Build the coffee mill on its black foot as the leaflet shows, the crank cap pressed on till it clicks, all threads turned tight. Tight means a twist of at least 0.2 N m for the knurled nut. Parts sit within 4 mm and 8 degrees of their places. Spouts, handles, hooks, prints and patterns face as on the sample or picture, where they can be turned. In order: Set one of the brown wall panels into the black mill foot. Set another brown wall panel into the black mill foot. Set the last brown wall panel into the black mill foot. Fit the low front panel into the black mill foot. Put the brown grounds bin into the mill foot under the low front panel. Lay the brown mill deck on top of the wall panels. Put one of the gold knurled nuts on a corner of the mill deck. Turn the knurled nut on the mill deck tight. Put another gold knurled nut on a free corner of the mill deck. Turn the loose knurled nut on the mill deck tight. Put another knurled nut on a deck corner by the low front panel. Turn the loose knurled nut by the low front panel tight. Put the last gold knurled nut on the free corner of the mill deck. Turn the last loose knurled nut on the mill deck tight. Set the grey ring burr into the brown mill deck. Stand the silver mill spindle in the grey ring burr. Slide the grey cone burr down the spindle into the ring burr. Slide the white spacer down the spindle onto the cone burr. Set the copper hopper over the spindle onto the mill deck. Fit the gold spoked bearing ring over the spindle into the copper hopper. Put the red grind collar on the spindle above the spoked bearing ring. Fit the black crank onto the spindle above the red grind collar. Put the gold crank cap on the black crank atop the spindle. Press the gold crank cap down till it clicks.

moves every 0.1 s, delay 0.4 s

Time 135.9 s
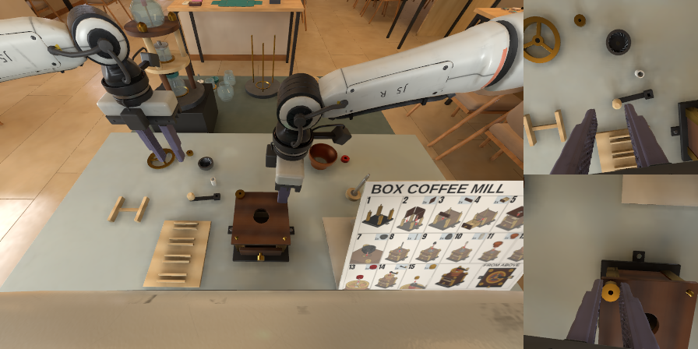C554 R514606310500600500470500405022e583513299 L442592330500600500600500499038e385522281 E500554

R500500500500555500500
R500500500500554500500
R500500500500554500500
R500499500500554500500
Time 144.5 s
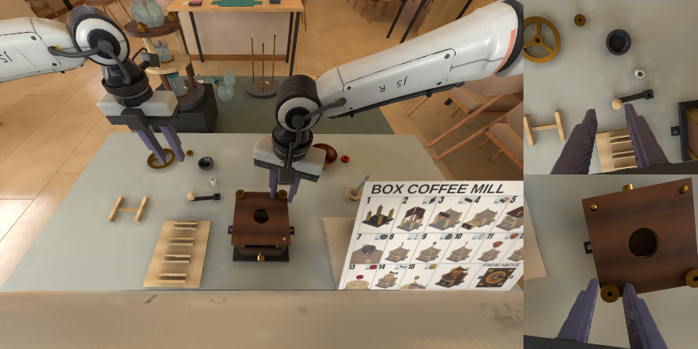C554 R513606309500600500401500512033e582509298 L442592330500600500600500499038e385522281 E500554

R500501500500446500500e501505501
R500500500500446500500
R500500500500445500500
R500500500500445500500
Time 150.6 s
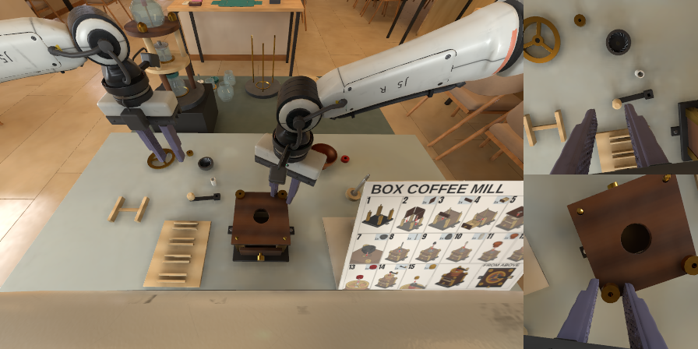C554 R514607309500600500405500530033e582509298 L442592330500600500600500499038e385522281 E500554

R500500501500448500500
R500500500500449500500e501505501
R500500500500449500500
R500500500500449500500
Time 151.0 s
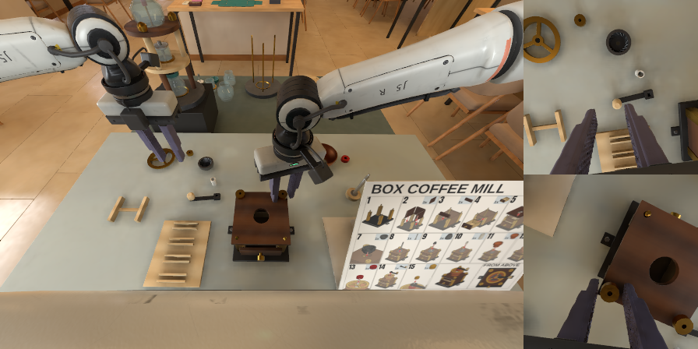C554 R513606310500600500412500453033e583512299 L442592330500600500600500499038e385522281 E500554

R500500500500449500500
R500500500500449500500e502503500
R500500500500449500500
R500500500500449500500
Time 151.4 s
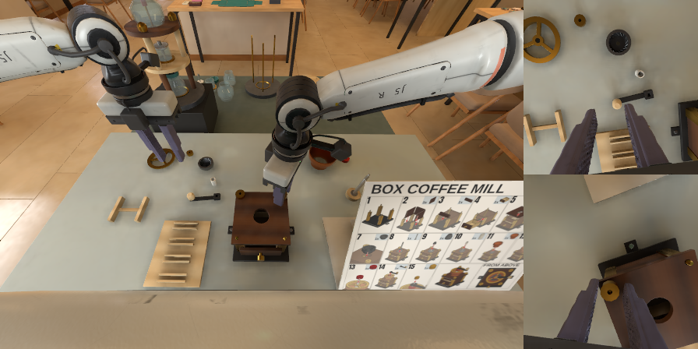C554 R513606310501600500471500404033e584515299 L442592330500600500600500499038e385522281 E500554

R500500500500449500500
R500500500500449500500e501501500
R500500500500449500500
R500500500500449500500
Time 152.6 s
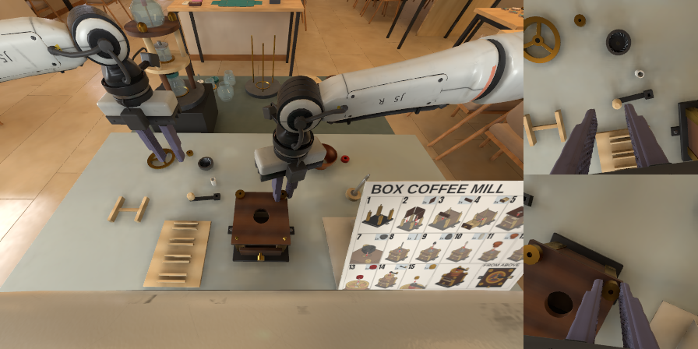C554 R514606310500600500590500543022e586520300 L442592330500600500600500499038e385522281 E500554

R499500500500554501500e499495499
R499500500500553500500
R500500500500553500500
R500500500500554500500
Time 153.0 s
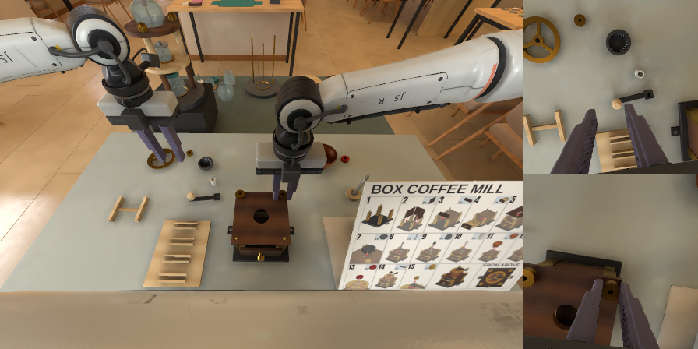C554 R514606310500600500598500480022e585519300 L442592330500600500600500499038e385522281 E500554

R500500499500554500500e500493499
R500500499501553500500
R500500499501553500500
R500500499500553500500
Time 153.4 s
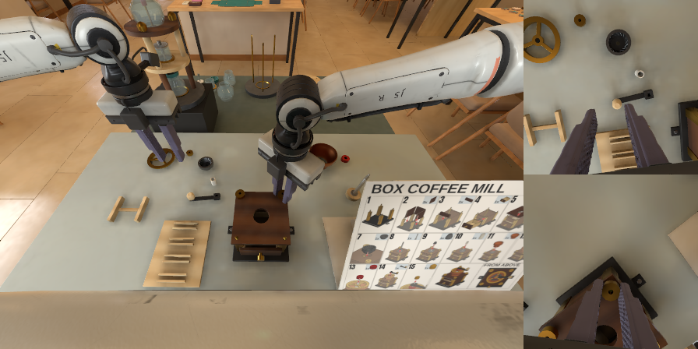C554 R514606310501600500552500415022e584517300 L442592330500600500600500499038e385522281 E500554

R500500499500553500500e499493499
R500500499500554500500
R500500498500554500500
R500500498500553500500
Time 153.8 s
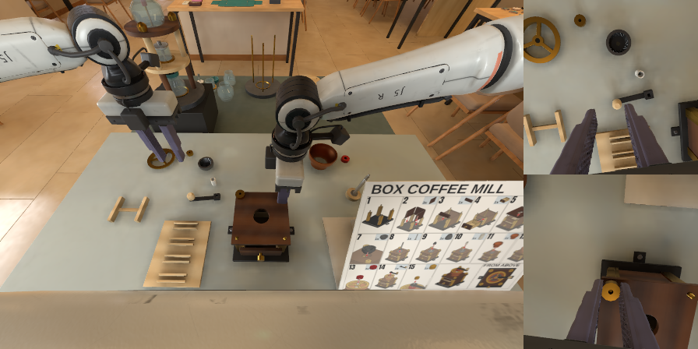C554 R513606310501600500473500404022e583515299 L442592330500600500600500499038e385522281 E500554

R500500498500553500500e498491498
R500500498500554500500
R499500498500555500500
R499500500500551500500
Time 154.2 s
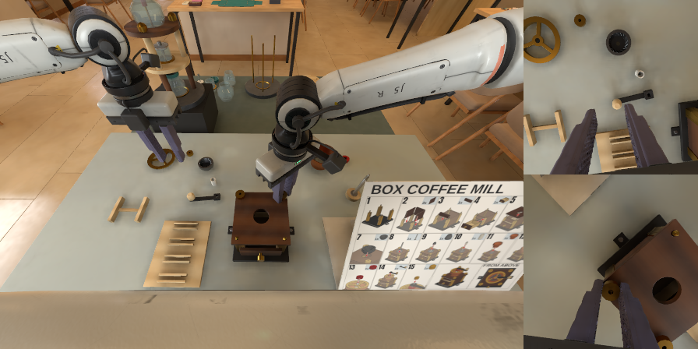C554 R514607310501600500411500454022e583513299 L442593330500600500600500499038e385522281 E500554

R499500500500532500500
hold
hold
hold
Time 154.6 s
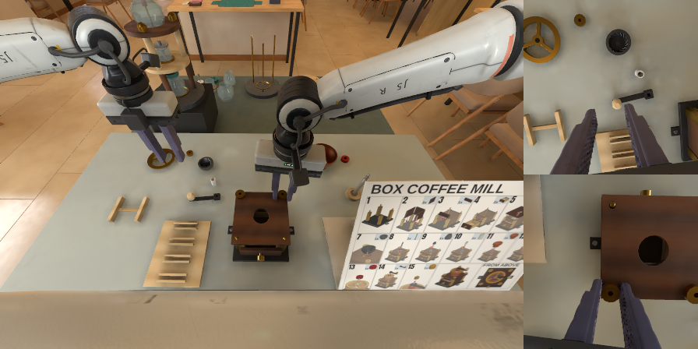C554 R513607310500600500405500531025e581509298 L442592330500600500600500499038e385522281 E500554

R500500500500514500500
R500500500500525500500
R500500500500518500500
hold
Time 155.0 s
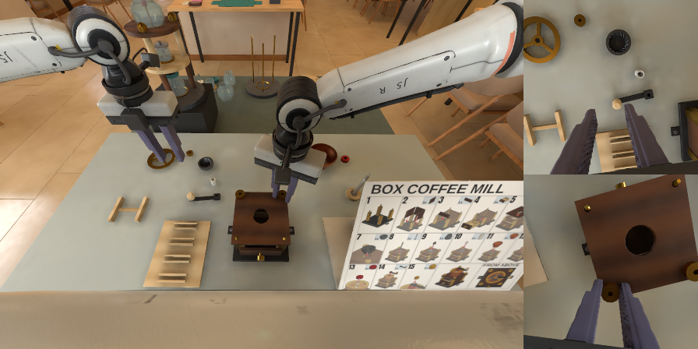C554 R513607309500600500409500541023e581509298 L442592330500600500600500499038e385522281 E500554

hold
hold
hold
R501500501
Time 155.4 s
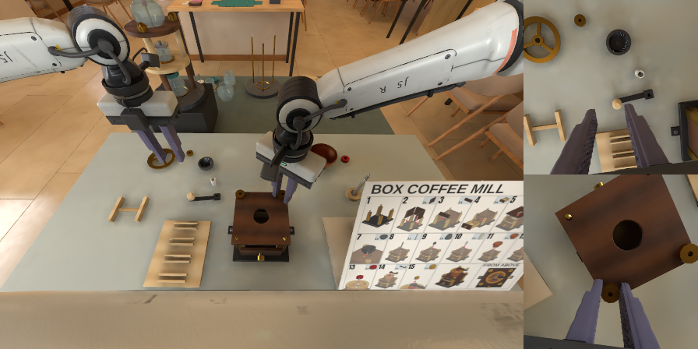C554 R513607309500600500421500561023e581508298 L442592330500600500600500499038e385522281 E500554

hold
hold
R501500501500515500500e498494498
R501500501500526500500
R501500500500519500500
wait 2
R500500500500522499500
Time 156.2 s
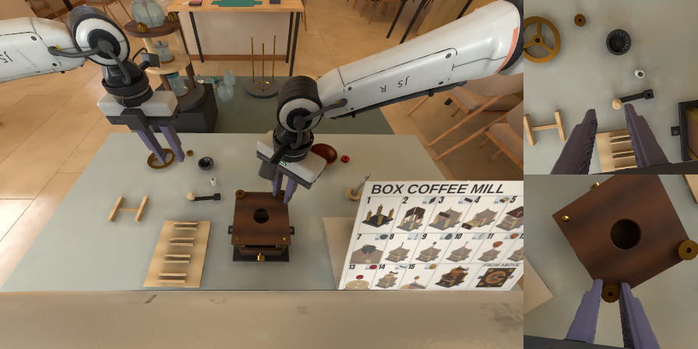C554 R513606310499600500431500572024e581506298 L442592330500600500600500499038e385522281 E500554

R500500500500539500500
R500500500500528500500
hold
hold
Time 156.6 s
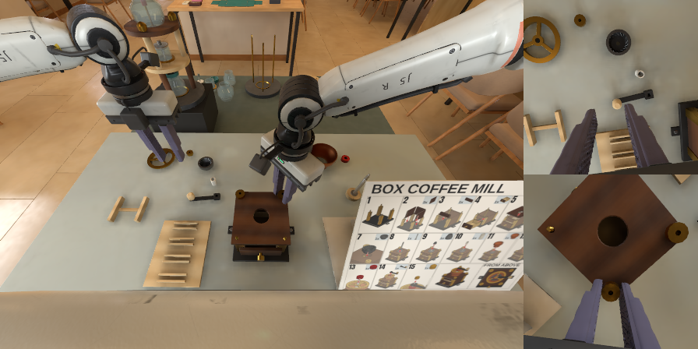C554 R514606310499600500442500582024e580505297 L442592330500600500600500499038e385522281 E500554

R500500500500500500500
hold
R500500500500500500516
hold
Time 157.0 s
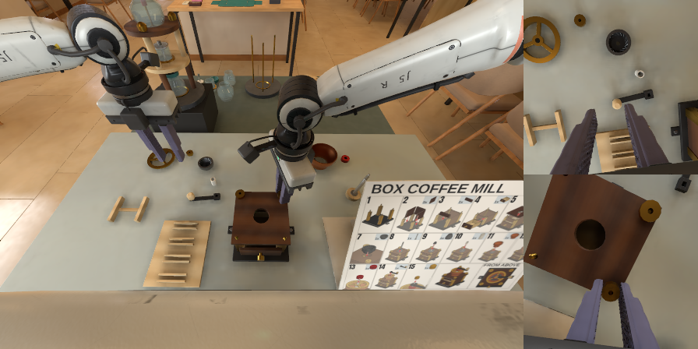C554 R514606310500600500473500596022e579504297 L442592330500600500600500499038e385522281 E500554

hold
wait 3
R500498500 L499502502500498500504
R501489500 L497509513500488500500
R502478501 L494518525500477500500
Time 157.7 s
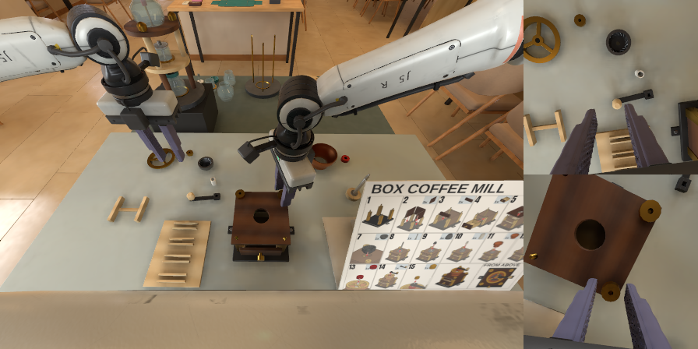C554 R514606310500600500473500596038e579504297 L442592330500600500600500499038e385522281 E500554

R510470504 L492525533500469500500
R519465508 L490528539500464500500
R528466510 L490529541501462500500
R534469510 L490530541501462500500
R537471507 L490530541501462500500
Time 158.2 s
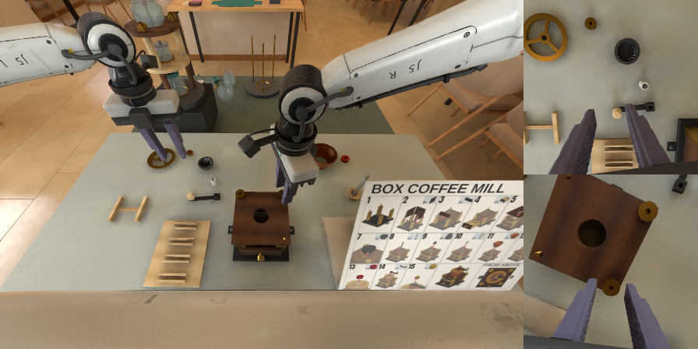C554 R515600310500600500473500596038e583500294 L440598338500600500597500523042e389525285 E500554

R538471504 L490529541501462501500
R538470501 L491525537501466501500
R538470497e527495474 L493520530501473500500
R537471493e526496472 L496512517502484500500
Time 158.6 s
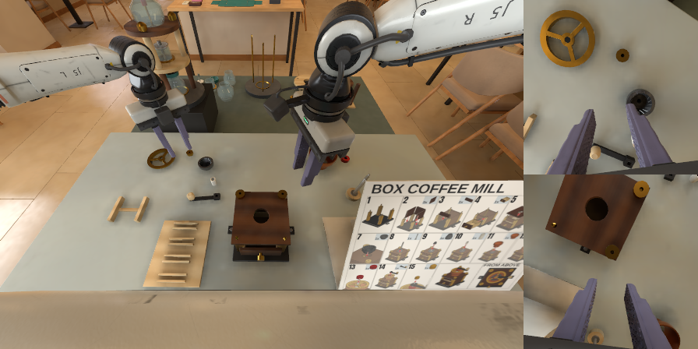C554 R528585314499600500473500596038e597497285 L435611356500600499568500573042e399532293 E500554

R535472491 L499504506
R531475490
R524480490
R513489495 L500499501500500500500
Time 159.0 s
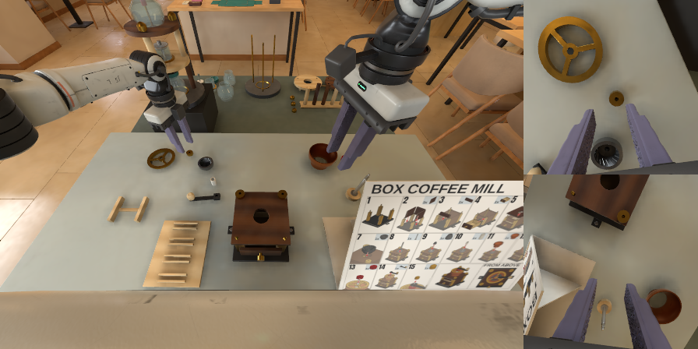C554 R545572314499600500473499596038e611495273 L432621370500600499528501596042e412539299 E500554

R504496499
L500500500
hold
hold
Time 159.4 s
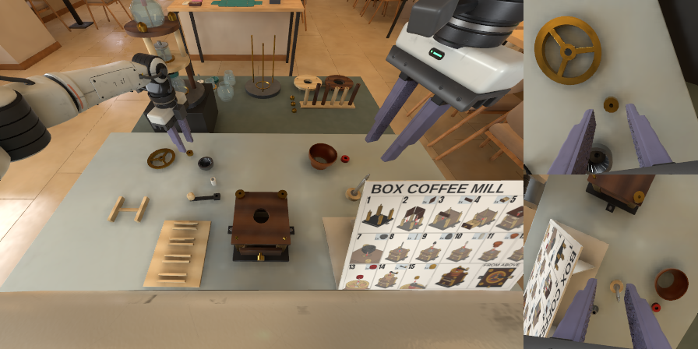C554 R557561310499600501473499596038e618497265 L431622370500600500526500596042e412539300 E500554

hold
hold
hold
hold
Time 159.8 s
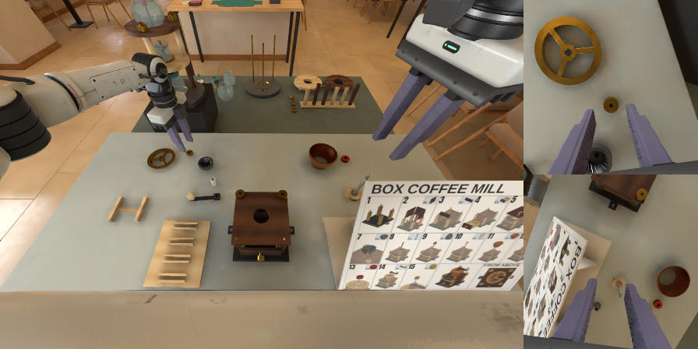C554 R557561310500600500473500596038e618496265 L431621370500600500526500596042e411539299 E500554

L500512500
L500524500
L499526500
L499521501
L500512500
hold
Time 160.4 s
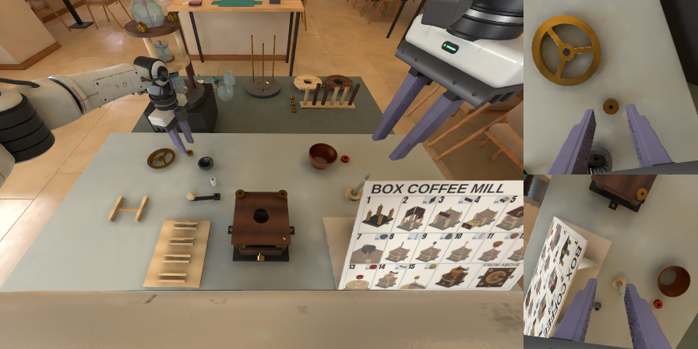C554 R557561310500600500473500596038e618496265 L431627370500600500526500596042e413542300 E500554

L500501500
L500501500500500500460
L500500500500500500460
L500500500500500500460
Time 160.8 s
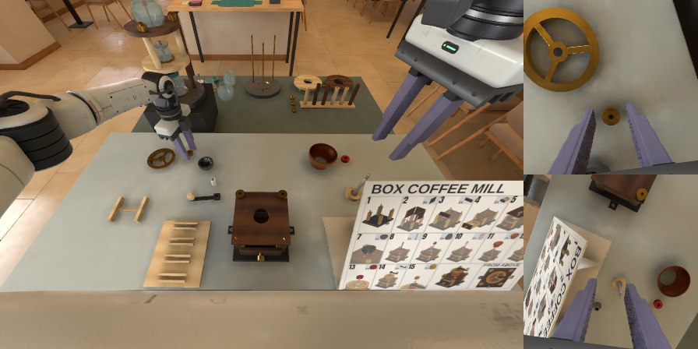C554 R557561310500600500473500596038e618496265 L431632371500600500526500596042e415545300 E500554

hold
L500500500500500500476
hold
hold
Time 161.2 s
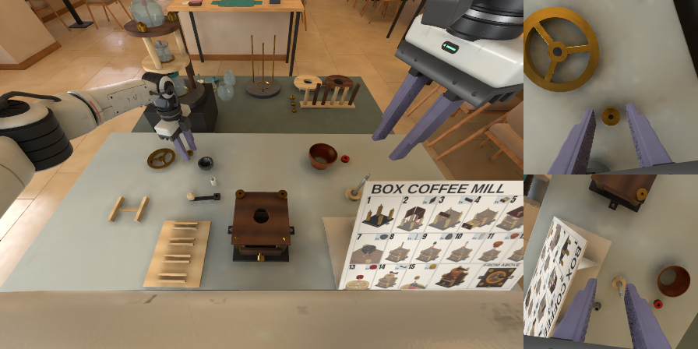C554 R557561310500600500473500596038e618496265 L431633371500600500526500596024e415545300 E500554

hold
L502488496500497500500
L506475491500492500500
L513472480500480500500e477475494
L520477467499469500500
L523481461499465500500
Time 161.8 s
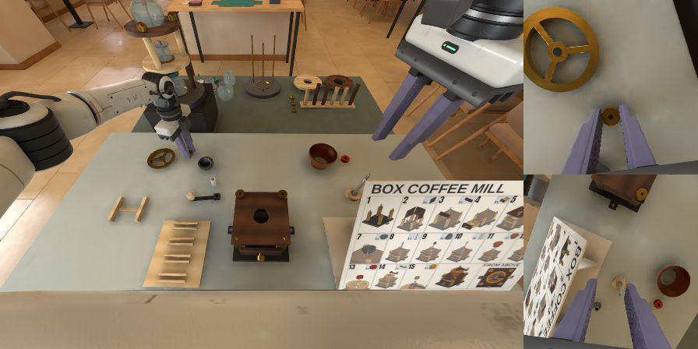C554 R557561310500600500473500596038e618496265 L432631370500600500525500597024e413544299 E500554

L525483460499463499500
L525484459499462499500
L525485459499461499500
L525485460499461500500
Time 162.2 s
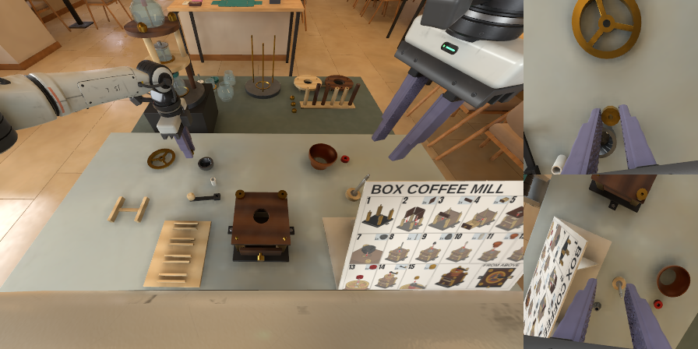C554 R557561310500600500473500596038e618497265 L440620357499600501484499599024e402534295 E500554

L525485460499462500500
L526485460499462499500e498487497
L526485460499462499500
L525485460499462500500
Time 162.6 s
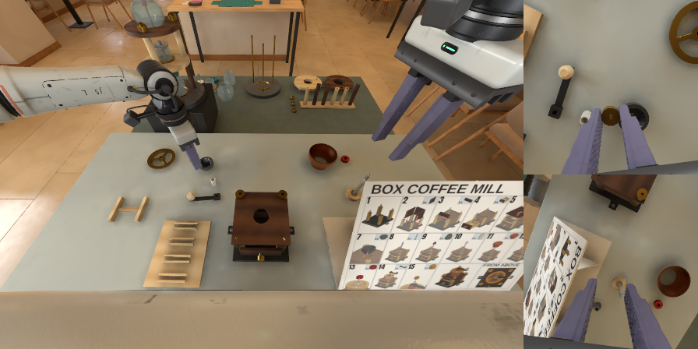C554 R557561310500600500473500596038e618497265 L451613339500600501432499573024e396528291 E500554

L525485460499461500500
L525485460499461500500
L525485460500462500500
L525487460500462500500e517485507
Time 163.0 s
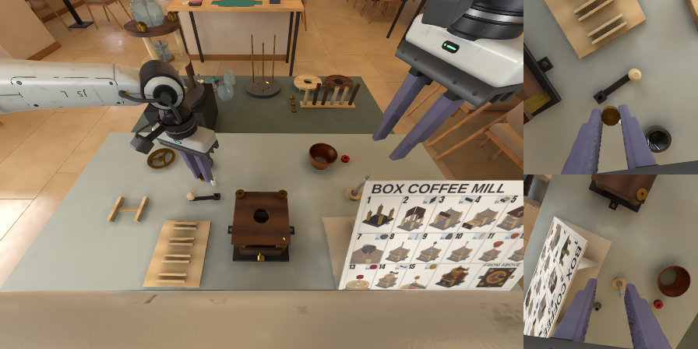C554 R557561310500600500473500596038e618496265 L462606321500600501403500524024e395522290 E500554

L525491460499461500500e518484508
L525496460499461499500
L525501461499463499500
L522504465499467500500
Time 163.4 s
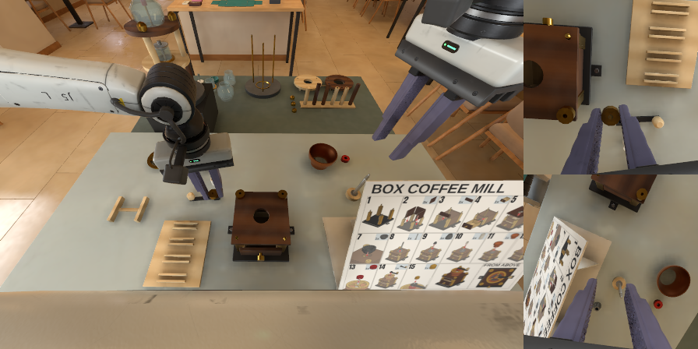C554 R557561310500600500473500596038e618496265 L473600303500600501406500466024e400517292 E500554

L518505471499472500500
L510504484499483499500
hold
L500500500
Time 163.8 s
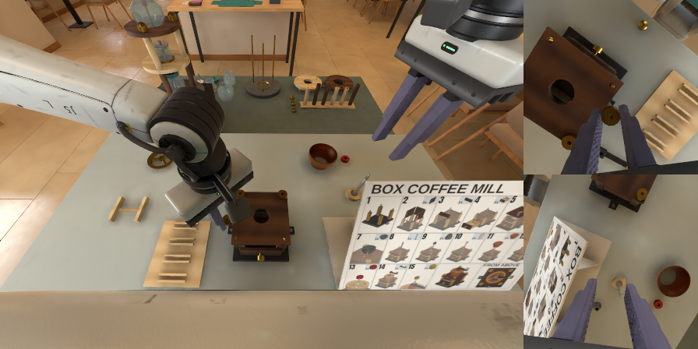C554 R557561310500600500473500596038e618496265 L483600286499600501438500422024e412513297 E500554

hold
L500500500
L500504501
L500507502
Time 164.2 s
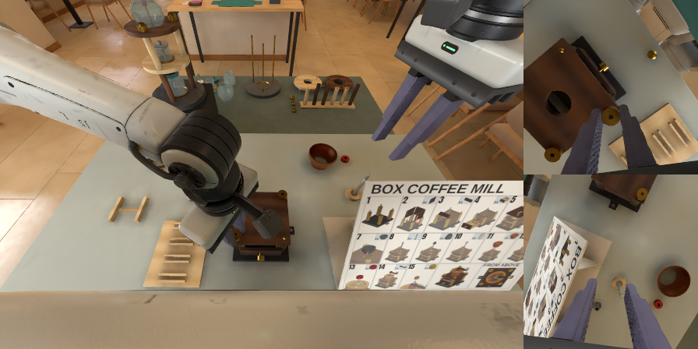C554 R557561310500600500473500596038e618496265 L486601282500600500450500413024e415513298 E500554

L500507501
L500506500501500500500
L500506500
L500506500
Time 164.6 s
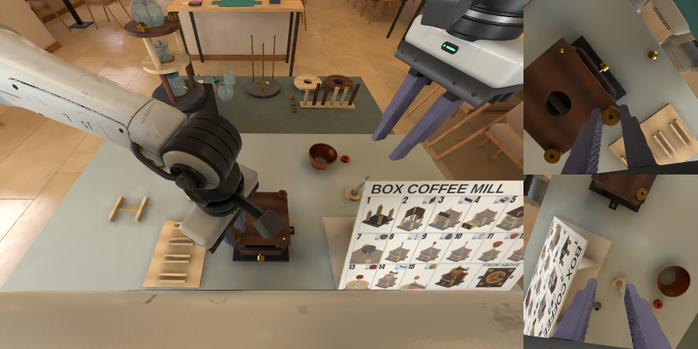C554 R557561310500600500473500596038e618496265 L486603283500600500450500413024e416514299 E500554

hold
hold
L501502500500523500500
L501502500500547500500e502500500
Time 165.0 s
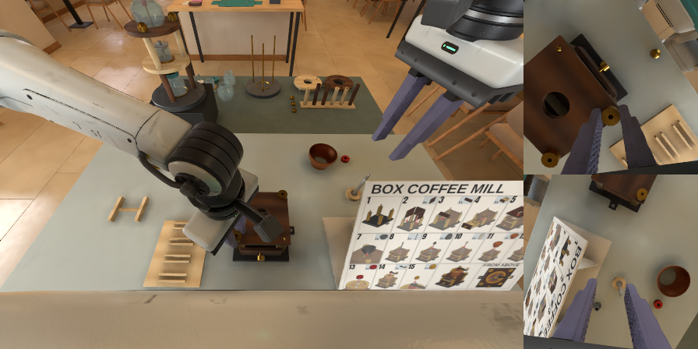C554 R557561310500600500473500596038e618496265 L486605283500600501450501413024e416515299 E500554

L501502500500554500500
L501502500500554500500
L501502500500555500500
L501502500500555500500
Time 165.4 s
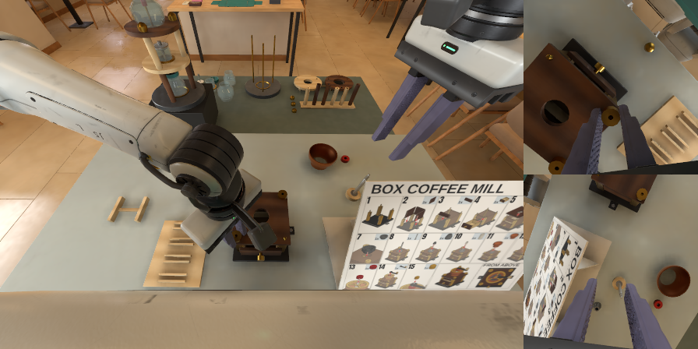C554 R557561310500600500473500596038e618497265 L486605283500600501424500435024e416515299 E500554

L501502500500555500500e499503501
L501502500499555500500
L501502500499555500500
L501502500500555500500e499503501
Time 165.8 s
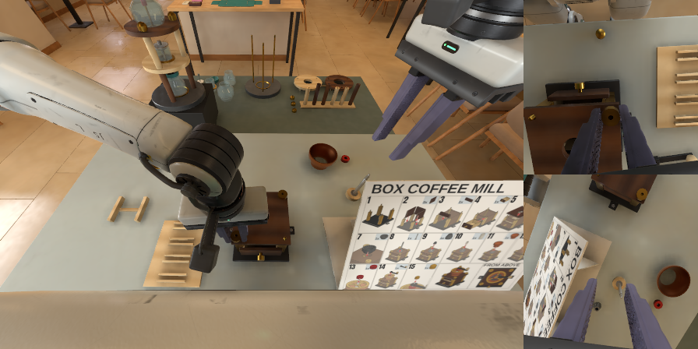C554 R557561310500600500473500596038e618496265 L486605283500600501401500513024e416516299 E500554

L501502500500555499500
L501501500500555499500
L501501500500555500500e500501500
L501501500500555500500
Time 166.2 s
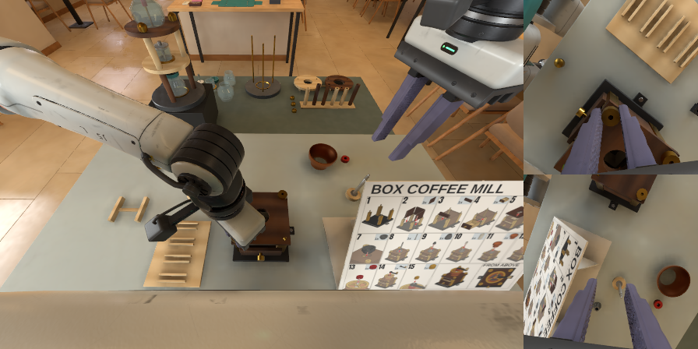C554 R557561310500600500473500596038e618497265 L486605283500600500443500582024e416518300 E500554

L501501500500555500500
R500500500 L501501500499555500500e499502501
L501501500499555500500
L501501500500555500500
